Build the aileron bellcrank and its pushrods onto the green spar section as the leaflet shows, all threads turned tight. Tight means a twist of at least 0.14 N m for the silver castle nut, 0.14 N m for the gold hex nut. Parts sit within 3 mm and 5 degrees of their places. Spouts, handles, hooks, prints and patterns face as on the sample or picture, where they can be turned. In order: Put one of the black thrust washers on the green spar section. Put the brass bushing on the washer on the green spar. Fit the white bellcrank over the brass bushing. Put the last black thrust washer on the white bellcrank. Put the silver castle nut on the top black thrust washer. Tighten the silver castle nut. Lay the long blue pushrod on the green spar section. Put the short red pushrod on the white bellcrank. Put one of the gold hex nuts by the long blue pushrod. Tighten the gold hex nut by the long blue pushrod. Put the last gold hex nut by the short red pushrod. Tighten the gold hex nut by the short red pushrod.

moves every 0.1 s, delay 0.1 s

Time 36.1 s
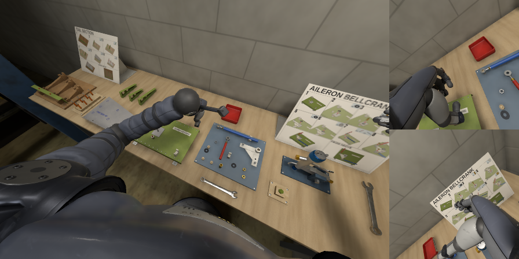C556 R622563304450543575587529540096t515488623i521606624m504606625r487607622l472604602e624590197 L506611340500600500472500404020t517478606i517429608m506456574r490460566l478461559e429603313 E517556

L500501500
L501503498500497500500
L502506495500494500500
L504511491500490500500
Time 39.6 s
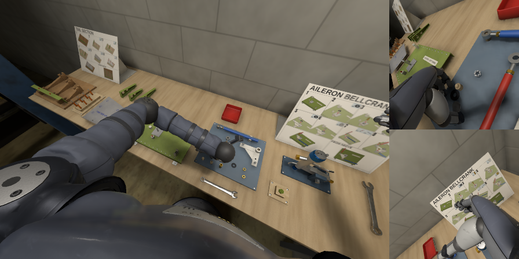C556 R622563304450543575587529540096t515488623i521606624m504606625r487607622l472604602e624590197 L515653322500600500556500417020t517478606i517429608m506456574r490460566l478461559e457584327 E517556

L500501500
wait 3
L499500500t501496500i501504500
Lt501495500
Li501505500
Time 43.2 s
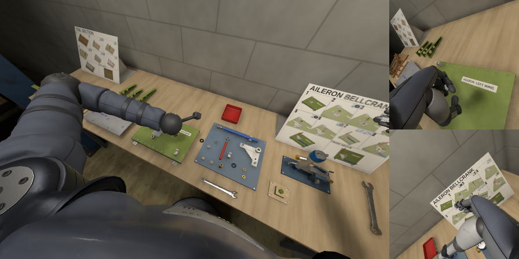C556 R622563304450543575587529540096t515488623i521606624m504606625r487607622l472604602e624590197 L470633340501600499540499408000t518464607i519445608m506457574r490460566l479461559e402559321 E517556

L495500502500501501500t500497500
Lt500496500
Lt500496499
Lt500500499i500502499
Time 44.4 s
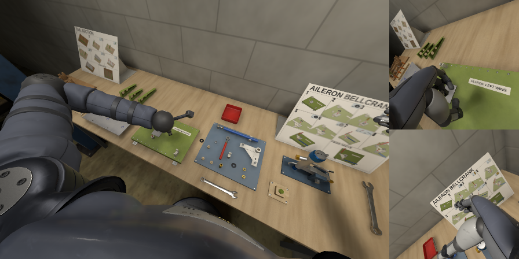C556 R622563304450543575587529540096t515488623i521606624m504606625r487607622l472604602e624590197 L468633341500600500538500408012t517472607i517434608m506456575r490460566l479461560e401559320 E517556

L500499500
L500496500
L500493500
L500493500
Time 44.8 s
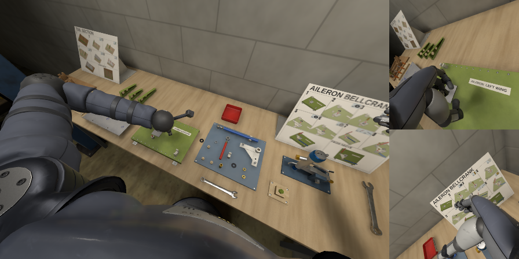C556 R622563304450543575587529540096t515488623i521606624m504606625r487607622l472604602e624590197 L468631341500600500538500408012t517472607i517434608m506457575r490460566l479461560e401558320 E517556

L500494500
L500496500
hold
hold
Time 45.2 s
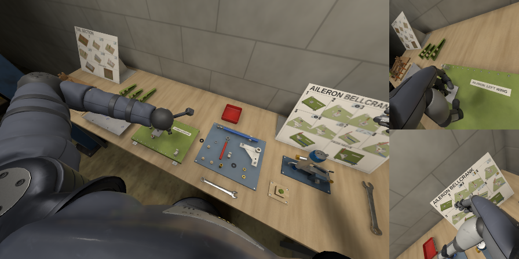C556 R622563304450543575587529540096t515488623i521606624m504606625r487607622l472604602e624590197 L468629341500600500538500408012t517472607i517434608m506457575r490460566l479461560e400557320 E517556

L504501499500503500500t500503500i500497500
L510502499500506500500t499505500i499495500
L518503499500510500500
L524504499500513500500
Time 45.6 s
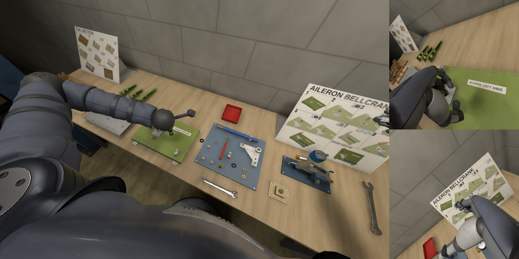C556 R622563304450543575587529540096t515488623i521606624m504606625r487607622l472604602e624590197 L472630341500600500531500405019t517477607i517429608m506457575r490460566l479461560e403558322 E517556

L529506498500516500500e516502510
L531508497500517500500e519502511
L532509498500518500500e519501511
L532510498500518499500
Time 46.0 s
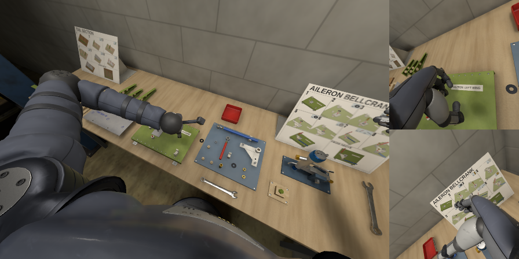C556 R622563304450543575587529540096t515488623i521606624m504606625r487607622l472604602e624590197 L485633340499600500506500400020t517477607i517429608m506457575r490460566l479461560e411559326 E517556

L531511498500518499500
L530513497500518500500
L530514498500518500500
L529515498500518499500e518503506
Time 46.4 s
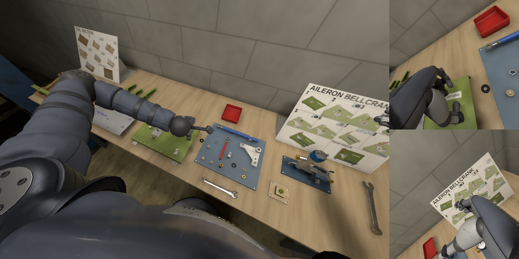C556 R622563304450543575587529540096t515488623i521606624m504606625r487607622l472604602e624590197 L498639339499600500479500402020t517477607i517429608m506457575r490460566l479461560e419562329 E517556

L526515497500516499500
L522512498501514499500
L516510498500511499500
L510506500500507499500
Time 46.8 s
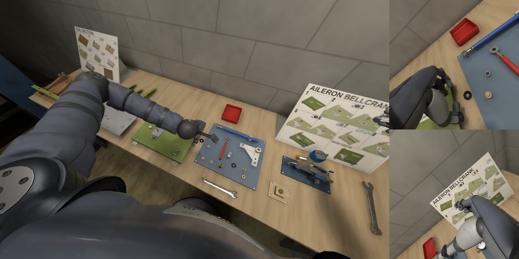C556 R622563304450543575587529540096t515488623i521606624m504606625r487607622l472604602e624590197 L508645338500600500459500409020t517477607i517429608m506457575r490460566l479461560e425564331 E517556

L505503500500503500500
hold
hold
hold
L500505500
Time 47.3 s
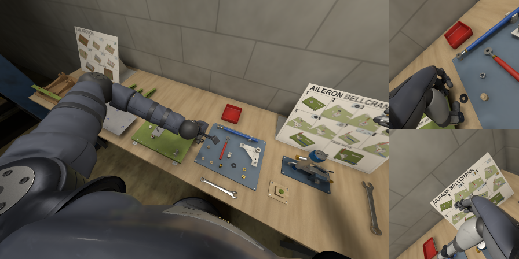C556 R622563304450543575587529540096t515488623i521606624m504606625r487607622l472604602e624590197 L509645338500600500456500410020t517477607i517429608m506457575r490460566l479461560e426564331 E517556

L500510499
L500514499
L500514500
L499514500e503507499
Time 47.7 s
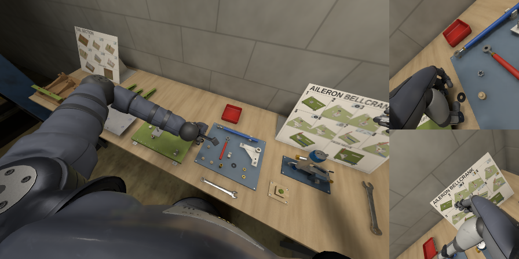C556 R622563304450543575587529540096t515488623i521606624m504606625r487607622l472604602e624590197 L509650338500600500456500410020t517477607i517429608m506457575r490460566l479461560e426568331 E517556

L500513500e503505500
L500511500e503507499
L500509499e501506499
L500505500e501502500
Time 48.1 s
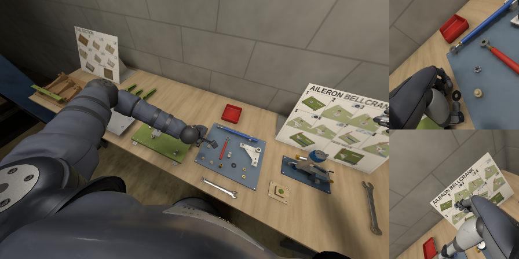C556 R622563304450543575587529540096t515488623i521606624m504606625r487607622l472604602e624590197 L509655338500600500456500410020t517477607i517429608m506457575r490460566l479461560e428570330 E517556

hold
hold
Lt501496500i501504500
Lt501495500i501505500
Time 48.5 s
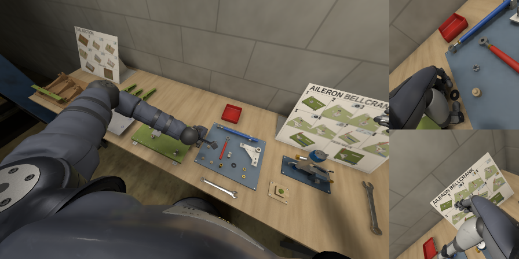C556 R622563304450543575587529540096t515488623i521606624m504606625r487607622l472604602e624590197 L509656338500600500456500410019t517477607i517429608m506457575r490460566l479461560e428570331 E517556

Li501505500
Li500505500
Li500505500
Lt500499500i500505500
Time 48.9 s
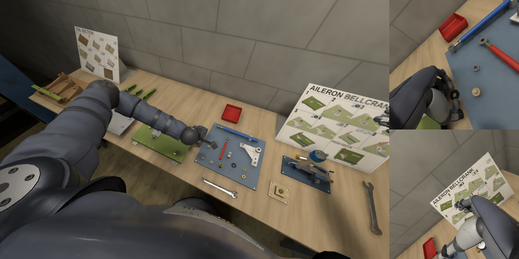C556 R622563304450543575587529540096t515488623i521606624m504606625r487607622l472604602e624590197 L509656338500600500456500410011t518472607i518436608m506457574r490460566l479461560e428570331 E517556

Lt500497500i501505500
Lt500496500i501505500
Lt500500499i500501499
Lt500498498i500503498m500500498r500500498l500500499
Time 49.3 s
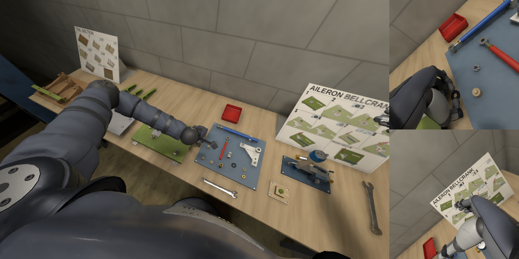C556 R622563304450543575587529540096t515488623i521606624m504606625r487607622l472604602e624590197 L509655338500600500456500410009t518471607i518439609m506457574r490460566l479461560e428570331 E517556

Lt500496497i500504497m500500497r500500497l500500497
Li501504498m500500497
Lt500496498i501505498m500500497r500500497l501500497
Lm500500497r500500497l501500498
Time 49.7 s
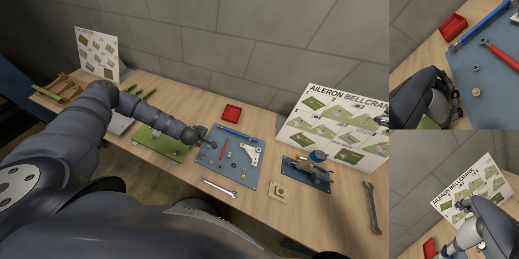C556 R622563304450543575587529540096t515488623i521606624m504606625r487607622l472604602e624590197 L509656338500600500456500410008t518471607i518438608m506457571r490460563l479461557e428570331 E517556

Lm500500497l501500498
L499500500m500500497r500500497l500500498
L498494500500499500500
L496486501500498500500m500500497r500499497l500499498
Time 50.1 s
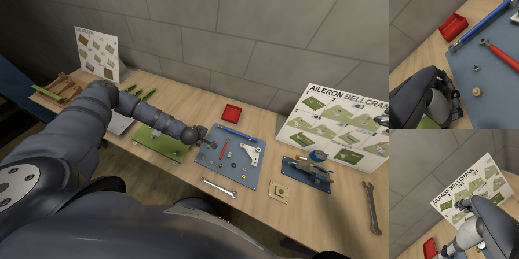C556 R622563304450543575587529540096t515488623i521606624m504606625r487607622l472604602e624590197 L509655338500600500457500410008t518470607i518438608m506456567r490460560l479460554e427569331 E517556

L490478502500494499500
L481474503500490500500
L470470505500486500500m500499499r500499499l500499499e476480496
L461468507500483500500
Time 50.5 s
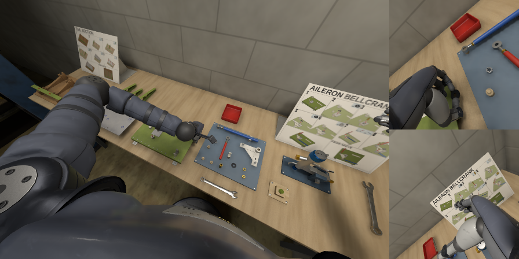C556 R622563304450543575587529540096t515488623i521606624m504606625r487607622l472604602e624590197 L501644339500600500470500405008t518470607i518438608m506456565r490459558l479459553e420564329 E517556

L454473509500482500500
L450481509500482500500
L449487509500482501500e462490480
L453491509500483501500e467489481
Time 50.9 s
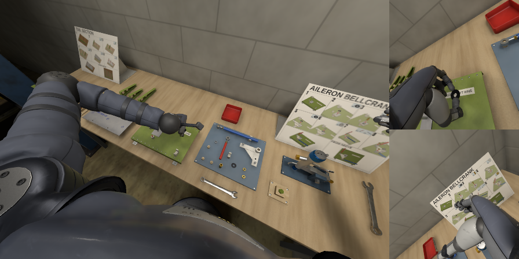C556 R622563304450543575587529540096t515488623i521606624m504606625r487607622l472604602e624590197 L480635343501600500496501400009t518470607i518438608m506456565r490459558l478459552e403558322 E517556

L458494507499486500500e472491480
L463495506500488500500
L464496507500488501500
L465499507500488501500
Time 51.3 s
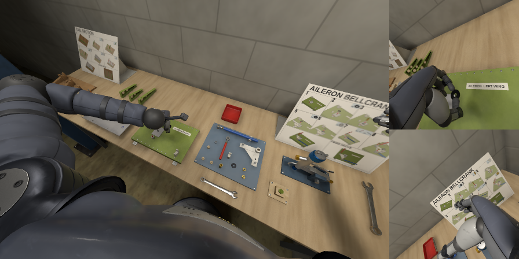C556 R622563304450543575587529540096t515488623i521606624m504606625r487607622l472604602e624590197 L463633346500600500516500401009t518470607i518438608m506456565r490459558l478459552e392556313 E517556

L467502506500489500500
L470505505500490500500
L478507504500492500500
L487508502500495501500
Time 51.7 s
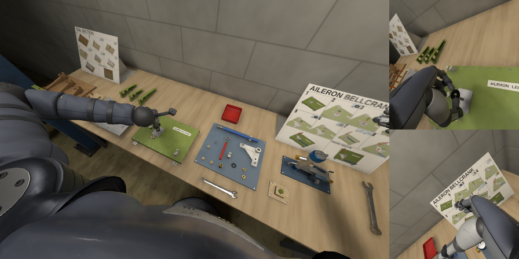C556 R622563304450543575587529540096t515488623i521606624m504606625r487607622l472604602e624590197 L451635348501600500531500405009t518470607i518438608m506456565r490459558l478459552e385556306 E517556

L495505501500498501500
hold
hold
L500500500
hold
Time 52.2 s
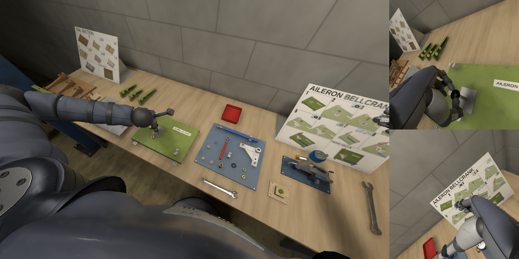C556 R622563304450543575587529540096t515488623i521606624m504606625r487607622l472604602e624590197 L449636348500600500532500405009t518470607i518438608m506456565r490459558l478459552e385556306 E517556

L500503500
L500505500
L500507500
L500507500500500499500
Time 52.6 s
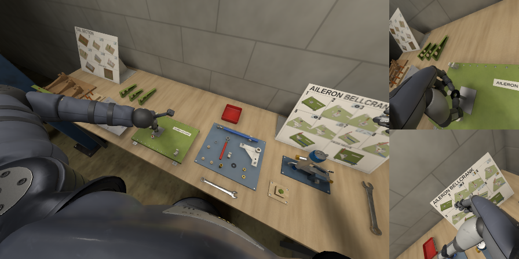C556 R622563304450543575587529540096t515488623i521606624m504606625r487607622l472604602e624590197 L449638348500600500532500405009t518470607i518438608m506456565r490459558l478459552e385557306 E517556

L500509500e502499503
L500511500e503501504
L500515499e504505504
L500516500500500499500
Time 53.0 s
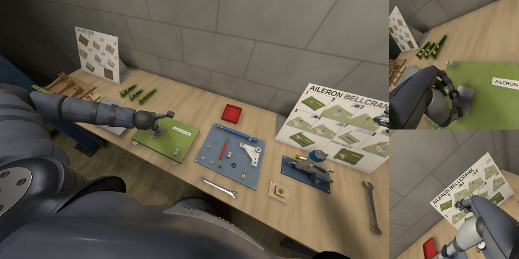C556 R622563304450543575587529540096t515488623i521606624m504606625r487607622l472604602e624590197 L449642349501600500532500405008t518470607i518438608m506456565r490459558l478459552e387557308 E517556

L499514500
L500512499
L500511499
L500510500
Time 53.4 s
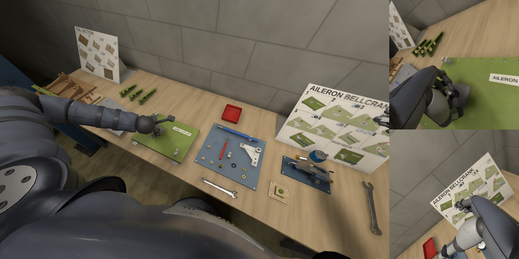C556 R622563304450543575587529540096t515488623i521606624m504606625r487607622l472604602e624590197 L449647349501600501532500405008t518470607i518438608m506456565r490459558l478459552e388560309 E517556

L500506500
hold
hold
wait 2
Lt500499499i501503499
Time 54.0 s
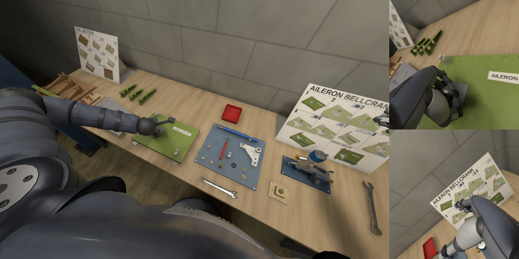C556 R622563304450543575587529540096t515488623i521606624m504606625r487607622l472604602e624590197 L449649348502600501532500405008t518470607i518438608m506456565r490459558l478459552e388561309 E517556

Lt501500500i500501500
Lt500502500i500498500
Lt499503500i499497500
Lt499505500i499496499
